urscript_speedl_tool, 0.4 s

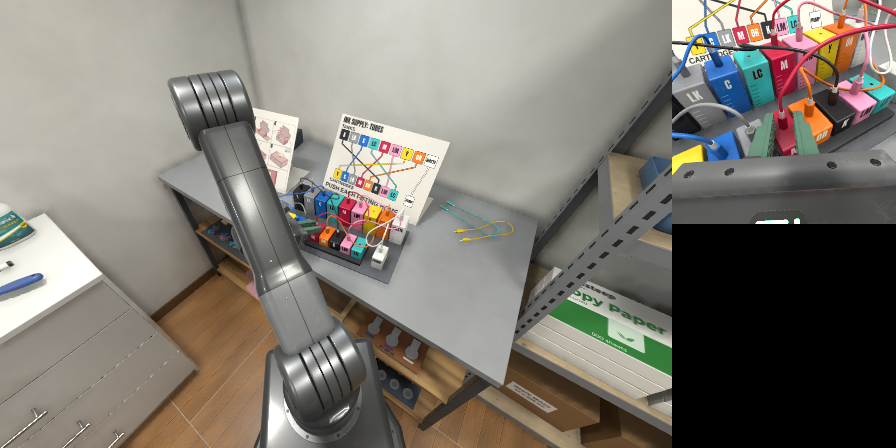R -68 598 599, 72 41 56, 62 0 -79, 21. Base. Head -7 44. Camera 672, 0 70 71, 100 0 0

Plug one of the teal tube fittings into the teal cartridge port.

speedl(in_tool([0.014, 0.000, -0.033, 0.01, 0.00, 0.01]), a=5)
rq_move(207)
set_base([0.000, 0.000, 0.000])
set_head([0.00, 0.00])
